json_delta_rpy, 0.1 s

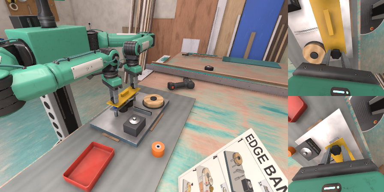R 473 -35 948, 0 0 -100, -93 37 0, 34. L 474 145 948, 0 1 -100, -93 38 0, 34. Base. Camera 891 -487 1317, -41 75 -51, 88 48 -1

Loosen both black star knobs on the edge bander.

{"right": {"rotation": {"roll": -0.2, "pitch": 0.1, "yaw": 12.4}, "grip": 0.00}, "left": {"position": {"x": 0.0, "y": -0.1, "z": 0.0}, "rotation": {"roll": 0.3, "pitch": -0.1, "yaw": 12.4}, "grip": 0.22}}
